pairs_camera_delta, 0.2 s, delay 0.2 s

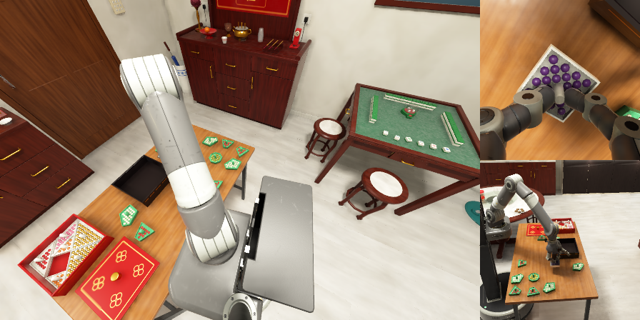R -344 -46 936, -10 60 79, -99 1 -13, 7, tips 0 -17 175, 30 113 166, 0 13 177, -30 113 166. Base. Head -76 53. Camera 812, 0 -60 -80

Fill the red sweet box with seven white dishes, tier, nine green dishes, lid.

position x=-57 y=+30 z=-85 rotation rx=+0.3 ry=-4.5 rz=-6.4 grip=-7 thumb thumb_x=+0 thumb_y=+11 thumb_z=-4 index index_x=+0 index_y=-13 index_z=+8 middle middle_x=+0 middle_y=-16 middle_z=-7 ring ring_x=+0 ring_y=-13 ring_z=+8 | base forward=+0 left=+0 turn_left=+0.0
